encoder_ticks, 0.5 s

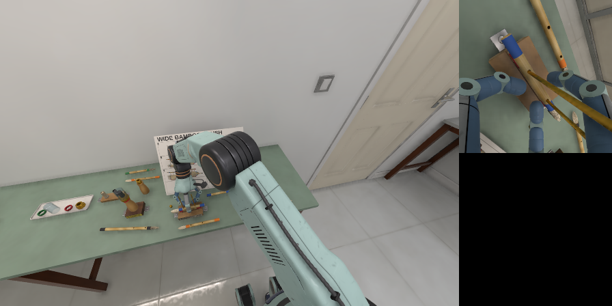R joints -28 49 72 9 74 -98, 414 296 48, -44 2 -90, -47 85 25, 29, tips 0 -21 132, 22 13 148, -17 12 132. Torso joints 246. Base. Camera 54 192 698, 70 -16 -70, -22 -98 0
1733,2603,2867,2154,2889,935,29,0,-21,132,22,13,148,-17,12,132,246,0,0,2048

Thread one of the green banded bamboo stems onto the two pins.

1762,2582,2742,2131,2990,958,29,0,-21,133,23,14,147,-17,12,132,246,0,0,2048
